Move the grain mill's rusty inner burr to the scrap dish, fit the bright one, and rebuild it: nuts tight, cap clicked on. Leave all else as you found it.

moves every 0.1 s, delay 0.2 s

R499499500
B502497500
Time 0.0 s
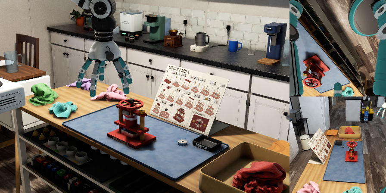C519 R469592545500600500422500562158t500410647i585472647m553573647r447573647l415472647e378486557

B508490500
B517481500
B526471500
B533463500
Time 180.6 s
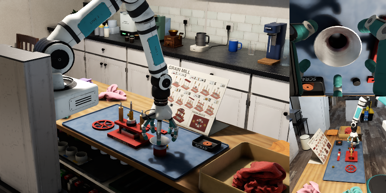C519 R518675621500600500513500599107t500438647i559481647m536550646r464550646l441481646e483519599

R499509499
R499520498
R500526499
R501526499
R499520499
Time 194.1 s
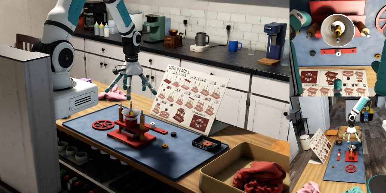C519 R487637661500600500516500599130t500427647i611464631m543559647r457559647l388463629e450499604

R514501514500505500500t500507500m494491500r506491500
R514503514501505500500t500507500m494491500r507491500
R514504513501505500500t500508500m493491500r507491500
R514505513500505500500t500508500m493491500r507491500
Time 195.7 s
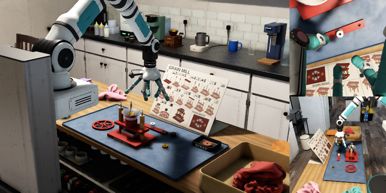C519 R507653682500600500548500588052t500465646i611464631m519527647r480527647l388463629e465521622

R504518503501506500500t500499501i504499496
R504519503501506500500i503499497r499501501
R504520502500506500500i503499497
R503520501500505500500
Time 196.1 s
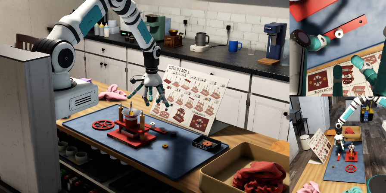C519 R509661685500600500555500583051t500466647i611464631m520527646r480527646l388464630e467528625

R502519501501505500500
R502519501501505500500
R502520500500505500500
R501520500500504500500
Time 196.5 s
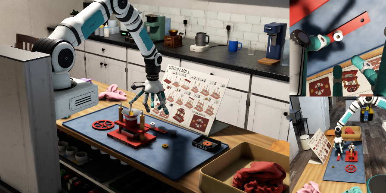C519 R510669686500600500561500579052t500466647i612464630m520527646r480528647l389464631e469533627

R501517500500503499500
R500515499500503500500
R500513499501502500500
R500511499501502500500
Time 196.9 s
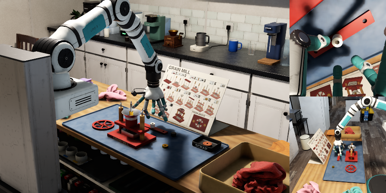C519 R511678686500600499566500575052t500466647i612464630m520527646r480528647l389464631e471540630

R500508498
R500507498500501500500
hold
hold
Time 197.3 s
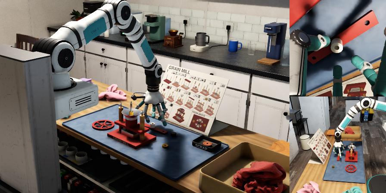C519 R511683686500600500568500573052t500466647i612464630m520527646r480528647l389464631e472544631

hold
hold
R501507499500499500500
R501515500500498500500
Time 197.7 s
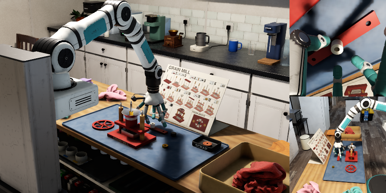C519 R511684686500600500568500573052t500466647i612464630m520527646r480528647l389464631e472545631

R501519499
R500518499
R500514499
R500510499
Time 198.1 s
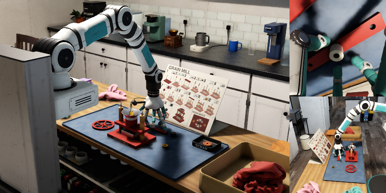C519 R511690687500600500567500574052t500466647i612464630m520527646r480528647l389464631e473549632

hold
R500501498
hold
Rt500504500i501500499m498498500r502497500
Rt500505500m497497500r503496500
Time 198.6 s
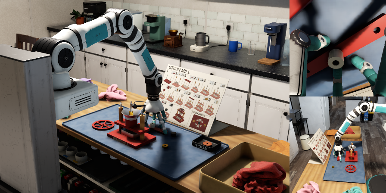C519 R512694687500600500567500574051t500466647i612464630m520527646r480527647l389464631e473553633

Rt500505500m498497500
Rt500505500m498496500r503496500
Rt500505500m498496500r503496500
Rt500505500m497496500r503496500
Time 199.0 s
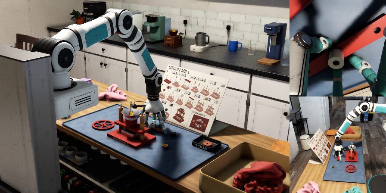C519 R511694687500600500567500574043t500471647i611464631m517524646r482524646l389464631e473553633

Rt500505500m497496500r503496500
Rt500505500m497496500r503496500
Rt500499500m497496500r503496500
Rt500501500m499500500r500499500
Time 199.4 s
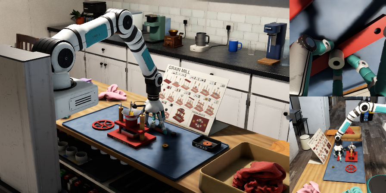C519 R511694687500600500567500574032t500477647i611464631m514520646r486519647l389464631e473553633

Rt500506497i501499499m498498498r502497498l499500499
Rt500511495i498500501m497495497r504495497l502501502
Rt500513494i495501504m496492496r505492496l506502505
Rt500511495i494502505l507502506
R500498498i494502505l507502505
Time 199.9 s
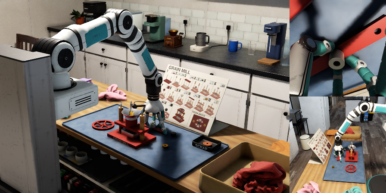C519 R511694687500600500567500574028t500479646i608464633m512518646r487518646l391465633e473553633

R500496499i494502505l506502505
R500492499i494502504r504492496l505502504
R500488499i495502503l505502504
R500485499l502501501
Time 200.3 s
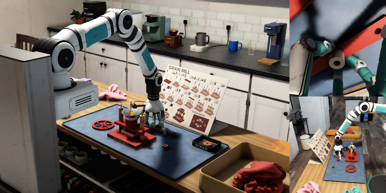C519 R511693687500600500567500574027t500479646i602466638m512518646r488518646l398467639e473553633

R500483499i495502503
R500486498i494502503m497492496r503492496
R500492499l503501502
Ri496501502l505501503
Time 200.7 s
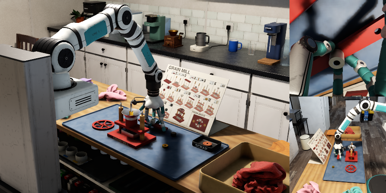C519 R511687687500600500567500574027t500479646i595469642m512518646r488518646l401468641e472547632

Ri496501502
hold
R500491498
R500479498
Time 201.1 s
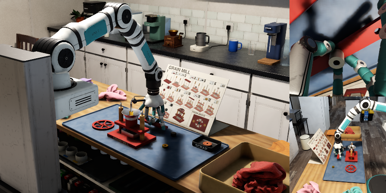C519 R511687687500600500567500574027t500478646i590470645m512518646r488518646l406469643e472547632

R498464497
R496452494
R493446490m498492497r502492496
R489446486500501500500
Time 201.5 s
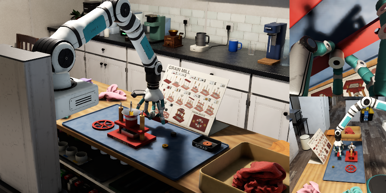C519 R511676686500600500567500574027t500478646i589471645m512518646r488518646l406469643e471541630

R484449482
R480453477
R476458472
R472463468499501501500
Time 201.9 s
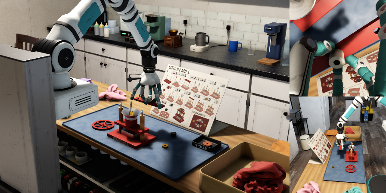C519 R504652679501600500568499573027t500478646i589471645m513517646r487517646l406469643e462517619

R469470465
R468477463
R472489467
R481505478
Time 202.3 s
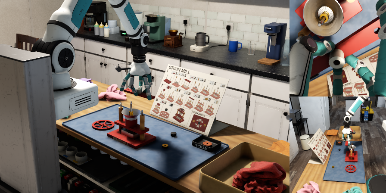C519 R493640667500600500568500573027t500478646i589471645m513517646r487517646l406469643e455505610

R491513488
R497508495500501500500
hold
R500498499500500500500
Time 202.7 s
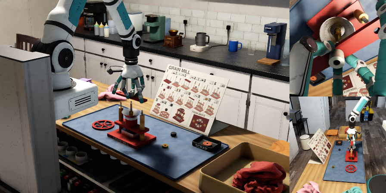C519 R485642659500600500569500573027t500478647i589471645m513517646r487517646l406469643e450500605

hold
Rt500511494m499492496r501491496
hold
R500504498
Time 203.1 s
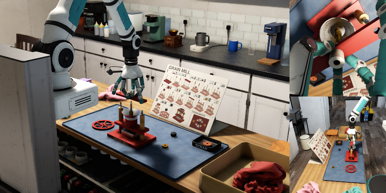C519 R485642659500600500569500573027t500478646i589471645m513517646r487517646l406469643e450500605

R500514498
R501520499
R501520499
R500516499501499500500
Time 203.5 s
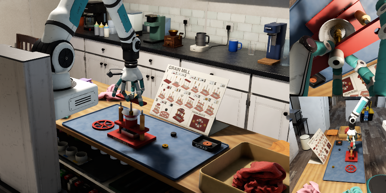C519 R485646659500600499569500573027t500478646i589471645m513517645r487517646l406469643e451501607

R499511498
R500506498
hold
hold
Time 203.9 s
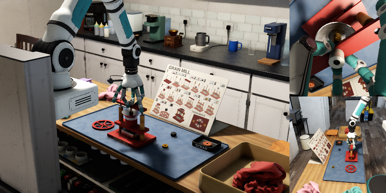C519 R485653659500600500568500573027t500478646i589471645m513517645r487517646l406469643e454505611

hold
R500503498
R500508498
R500509498m500492497r501492497
R500506499
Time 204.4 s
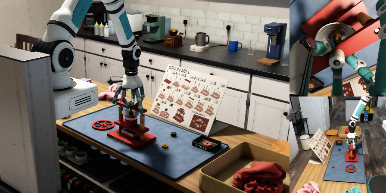C519 R485654659500600500568500573027t500478646i589471645m513517645r487517646l406469643e455506612

R500502499
hold
hold
hold
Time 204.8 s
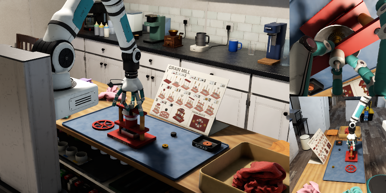C519 R485657659500600500568500573027t500478646i589471645m513517645r487517646l406469643e456508613

R500502498
R500505498t500509496m500495498r501494498
R500504499t500503499m500498500r500498500
Rt500499500m501500500r500500499
Rr499500500
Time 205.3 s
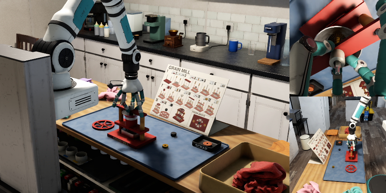C519 R485659659500600500568500573028t500478647i589471645m513518646r487517646l406469643e456509614

Rt500499500m501500500r499501500
Rm501501500r499501500
Rt500497500m502502500r498503500
Rt500493499i508498496m505506500r496505500l494498496
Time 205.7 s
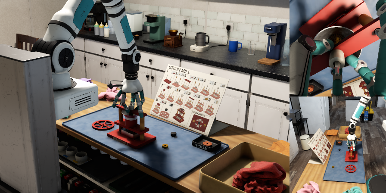C519 R485659659500600500568500573031t500476647i589471645m514518646r486519646l406469643e456509614

Ri513496492r496505500l489497493
Ri513496492l486496490
R501498498i513496491m501502501r499502501
R501491498t500500501i510497492l493498493
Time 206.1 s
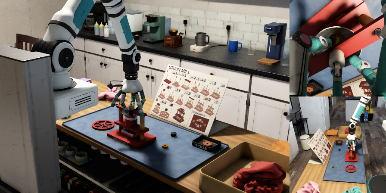C519 R485659659500600500568500573044t500469646i600467639m518524646r482523646l395466637e456509614

R500483499i508497493l493498494
R500474499i505498495r500501500l494498495
R500470498
R500473498i502500499
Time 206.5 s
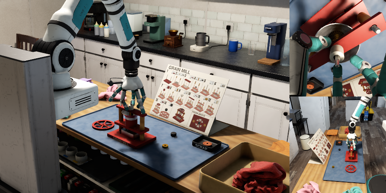C519 R485652659500600500568500573046t500469647i611464631m518525647r482525647l390464632e454505611

R500480498i501500500
R500489499
hold
hold
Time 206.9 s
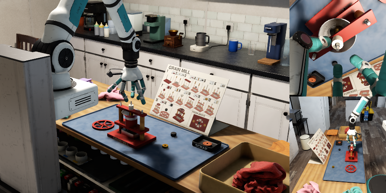C519 R485644659500600500568500573046t500469647i613463629m518525647r482525647l388464630e451501607

hold
Rm500501500
Rt500492503i497501503m505507503r495507503l503501503
Rt500473505i488504509m516522505r484522505l512504509
Rt500457503i479507514m527537502r473537502l521507514
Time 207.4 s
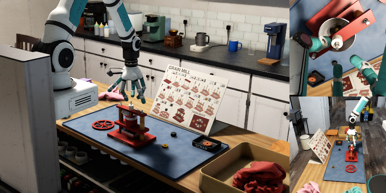C519 R485644659500600500568500573047t500469647i612464630m518525647r482525647l388464630e451501606

Rt500453497i478507513m528539497r472539497l522507513
Rt500468494i485505508m520527494r480527494l515505508
hold
Rm504505498r496505498
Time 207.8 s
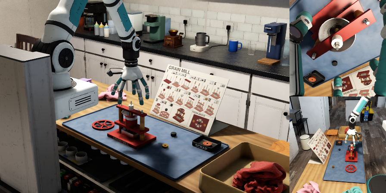C519 R485644659500600500568500573153t500415649i589471645m549568649r451568649l411471645e451501606

hold
hold
R501496498t500505500i498501500m499498500r501498500l503500500
R502493497t500509500i494502500m496495500r503495500l506502500
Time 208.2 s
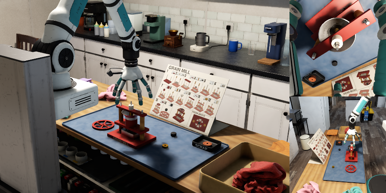C519 R485644659500600500568500573158t500410646i586472646m553573647r447573647l414472646e451501606

R505492496500499500500t500511500i492502500m495493500r505493500l508502500
R508492494500498500500t500510500i491503500m494493500r506492500l509503500
R512493492500498500500t500507500i491503500m494492500r506492500l509503500
R515494490500497500500t500505500i490503500m494492500r506492500l510503500
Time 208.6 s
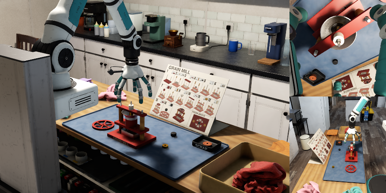C519 R487641658500600500567500574147t500421647i579474647m548566647r451567647l422474647e451500605

R517496489500497500500t500504500i490503500m494491500r506492500l510503500
R518498488500497500500t500504500i489503500m494491500r507491500l510503500
R518500488500496500500t500506500i489504500m493491500r507491500l510504500
R518500488500496500500t500507500i489504500m493491500r507491500l511504500
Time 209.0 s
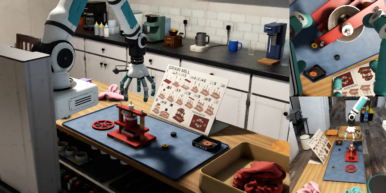C519 R493639654500600500564500577125t500428647i566478647m541556647r459556647l434478647e453499602

R518501488500496500500t500508500i489504500m493491500r506491500l511504500
R518501487500495499500t500508500i489503500m493491500r506491500l511503500
R518501488500495499500t500508500i489503500m493491500r507491500l511503500
R517502488500495500500t500508500i489503500m493491500r507491500l511503500
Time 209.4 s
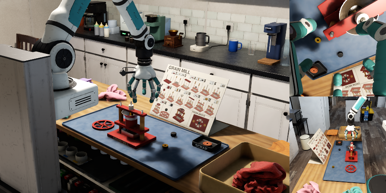C519 R502640649500600500559500581097t500438647i551483647m532544647r468544647l448483647e457500600

R517504488500495500500t500509500i489504500m493490500r507491500l511504500
R517505489500495500500t500510500i489504500m493490500r507490500l511504500
R516507489500495500500t500510500i489504500m493490500r507490500l511504500
R516509489500494499500t500511500i489504500r507490500l511504500
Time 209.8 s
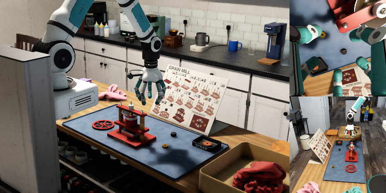C519 R508642645500600500553500585075t500448647i540487647m524534647r475534647l460487647e460501599

R515511490500494499500t500511500i495502500m497495500r503495500l505502500
R513513491500495500500t500511500i496501500m498496500r503496500l505501500
R511514492500495500500t500511500
R510516493500494500500t500502499i494502498m496495498r504495498l506502498
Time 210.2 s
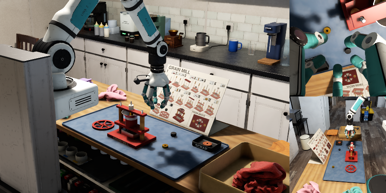C519 R516647640500600500545500589049t500464647i529491647m518525647r482525647l470491647e467505599

R510517493500494499500t500501500i499500500m499500500r500500499l501500500
R508517493500495499500t500501500m500500499r500500499
R507518494500495500500t500506499i496502498m497496498r503497498l504502498
R506518495500494500500t500501500i501500500m501501500r499501501l499500500
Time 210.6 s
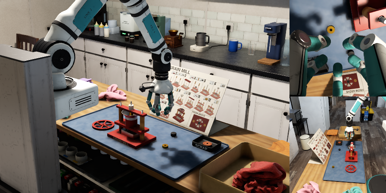C519 R519653638500600500538500592042t500468647i526491646m516522646r484522646l474491646e471508600

R505519496500494500500t500501500
R505519496501495500500
R504519497501495500500
R503519497500495499500
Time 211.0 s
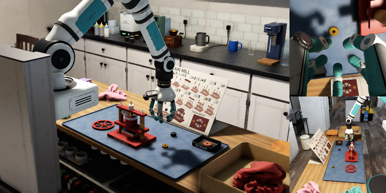C519 R522662637500600500530500595041t500471646i527492646m517523646r483523647l473491646e476514602

R503520497500496499500
R503520497500496500500
R502520497500496500500
R501520497500495500500
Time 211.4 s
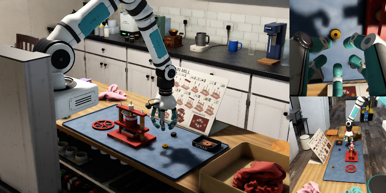C519 R524672636500600500523500597042t500471646i527491646m517523646r483523647l473491646e482521605

R501519498500496500500
R501518499500497499500
R500517499500497499500
R500516499501497500500
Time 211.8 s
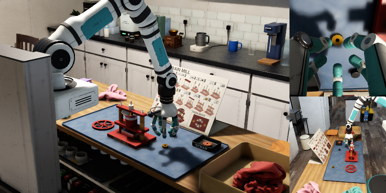C519 R525680635500600500517500599042t500471646i527491646m517523646r483523647l473491646e485528607

R500513499501498500500
R499510499500499500500
R499508499500499500500
R499507499500499500500
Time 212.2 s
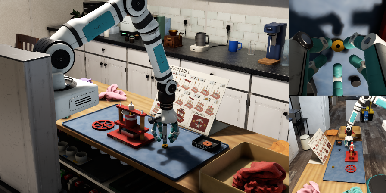C519 R525686635500600500514500599042t500471646i527491646m517523646r483523647l473491646e487533608

R500504499
hold
hold
hold
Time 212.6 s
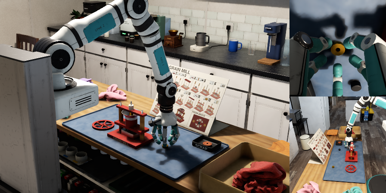C519 R525689635500600500513500599042t500471646i527491646m517523646r483523647l473491646e488534609

hold
hold
R499499500
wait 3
R500505499
R500510499
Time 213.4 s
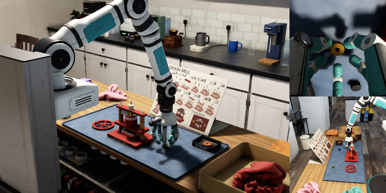C519 R524689635500600500513500599042t500471646i527491646m517523646r483523647l473491646e488534609

R499511498
R500508499
hold
hold
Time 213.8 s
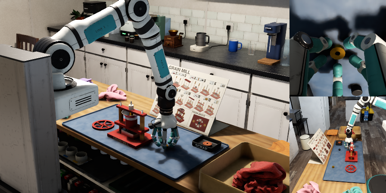C519 R524693635500600500513500599042t500471646i527491646m517523646r483523647l473491646e489538610

hold
Rt500503500i497501500m498498500r503497500l503501500
Rt500504500i495501500m498497500r503496500l504501500
Rt500504500m497496500r504495499l505501500
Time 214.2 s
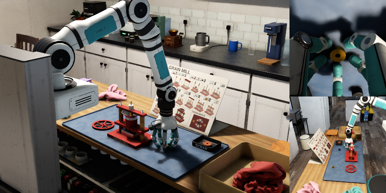C519 R525693635500600500513500599041t500472646i527491647m517523646r483523647l473491647e489538610

Rt500504500i495501500m497496500r503495499l505501500
Rt500504500i495502500m497496500r503496500l505502500
Rt500504500i495502500m497496500r503496500l505502500
Rt500504500i495502500m497496500r503496500l505502500
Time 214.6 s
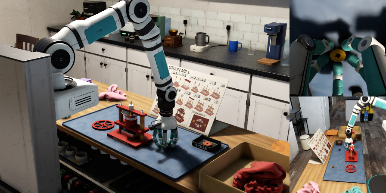C519 R525693635500600500513500599029t500477646i521493647m513519646r487517646l479493647e489538610

Rt500504500i499500500m497496500r500500499l505502500
R499500499t500501500i500500499m499498500r500500499l500500499
Rt500505497i489504494m495493495r507491495l510503494
Rt500511494i480507489m489485490r512483490l519506489
Rt500516491i475508485m486480485r515479485l525508485
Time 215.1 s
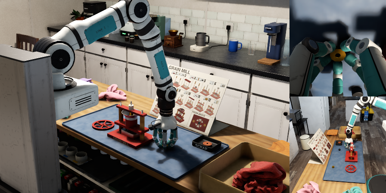C519 R525693635500600500513500599024t500480647i520493647m512516647r488517647l481494648e489538610

R500498499m486481485r515481485l524507485
R500495499m486482486
R500491499t500515491i476509485r515482486
R499489499
